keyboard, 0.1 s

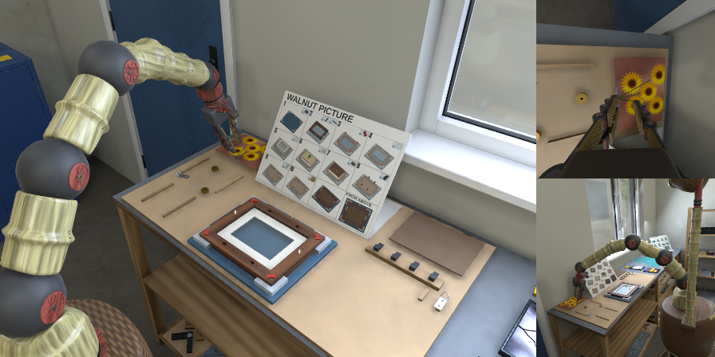R -130 726 1224, 23 94 25, 64 -33 69, 30. Camera 1597, -1 58 81, 100 2 0

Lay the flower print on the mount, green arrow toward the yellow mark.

> f5
